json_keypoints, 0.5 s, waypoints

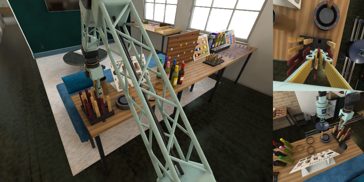R 873 -85 182, 0 0 -100, -100 -1 0, 8. Base. Camera 51 159 810, 65 -47 -59, -59 -81 0
{"arm": {"points": [873.1, -84.2, 302.5, 887.0, -84.5, 182.4, 858.6, -84.7, 182.5]}, "base": [0.0, 0.0, 0.000]}

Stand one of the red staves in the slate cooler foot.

{"arm": {"points": [873.1, -85.7, 354.3, 882.9, -85.9, 234.3, 863.0, -86.0, 234.3]}, "base": [-0.1, 0.2, 0.000]}
